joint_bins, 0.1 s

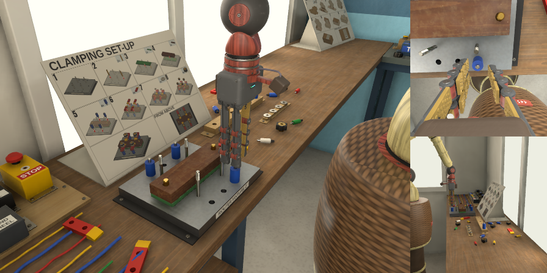R joints -25 -8 41 120 1 26 17, 350 151 98, 0 1 -100, 11 -99 -1, 32. Torso joints 263. Base. Camera 7 630 460, 59 -65 -49, -75 -67 -1

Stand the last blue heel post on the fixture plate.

137 128 127 127 128 131 119 70 128 128 128 128
